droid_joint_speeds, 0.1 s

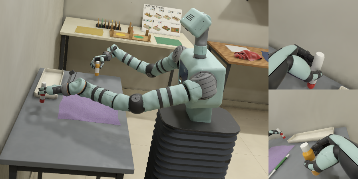R joints 27 45 21 71 128 -95 35, 537 -405 89, 0 91 -42, 100 0 0, 20, tips 13 23 104, 17 56 105, 3 56 105. L joints 72 19 -43 47 17 -35 134, 792 46 98, 59 -69 -42, -76 -65 0, 18, tips 13 -24 104, 18 -54 105, 3 -55 105. Torso joints 225. Base. Camera 583 1605 811, -13 -91 -38, -98 8 16

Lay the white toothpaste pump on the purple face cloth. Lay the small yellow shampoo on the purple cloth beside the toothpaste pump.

[0.00, 0.00, 0.00, 0.00, 0.00, 0.00, 0.00, 0.93, 0.000, 0.000, 0.000, 0.000, 0.000, 0.000, 0.000, 0.000, 0.000, 0.00, 0.00, 0.00, 0.00, 0.00, 0.00, 0.00, 0.97, 0.000, 0.000, 0.000, 0.000, 0.000, 0.000, 0.000, 0.000, 0.000, 0.000, 0.000, 0.000, 0.00]
